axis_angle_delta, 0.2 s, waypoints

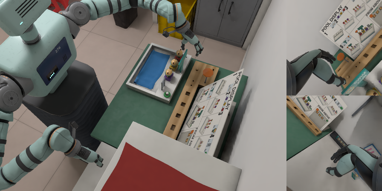R 424 -263 152, 0 0 -100, 100 0 0, 24, tips 12 21 104, 18 58 105, 4 58 105. L 581 361 207, 2 2 -100, -100 9 -2, 60, tips 12 -3 105, 18 -75 105, 3 -76 105. Base. Camera 755 -372 1056, -27 43 -86, 90 44 -6

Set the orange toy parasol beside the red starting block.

right position: 0.1 0.0 0.0; gripper: 2.5; thumb: 0.1 -0.1 0.0; index: 0.0 0.0 0.0; middle: 0.0 0.0 0.1
left position: 4.6 -0.7 -1.6; rotation: -0.08 0.05 -1.00 7.1; thumb: 0.0 0.0 0.0; index: 0.0 0.0 0.0; middle: 0.0 0.0 0.0
